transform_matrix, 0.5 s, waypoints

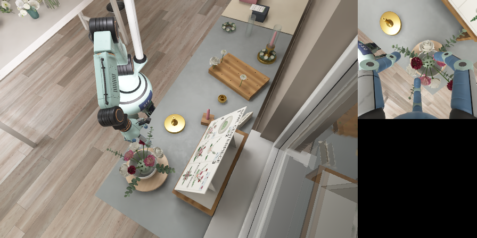R 329 -310 306, 17 23 -96, 27 -95 -18, 79, tips 0 -48 147, 41 24 146, -41 24 146. Base. Camera 752 -583 1236, -30 40 -87, 87 49 -7
matrix: 0.948 0.266 0.172 0.329 0.224 -0.947 0.232 -0.310 0.225 -0.181 -0.957 0.306; gripper: 0.079; thumb: 0.000 -0.048 0.147; index: 0.041 0.024 0.146; middle: -0.041 0.024 0.146
base: 0.000 0.000 0.000

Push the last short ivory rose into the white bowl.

matrix: 0.749 0.661 0.053 0.372 0.658 -0.751 0.065 -0.131 0.083 -0.014 -0.996 0.296; gripper: 0.080; index: 0.042 0.024 0.146; middle: -0.042 0.024 0.146
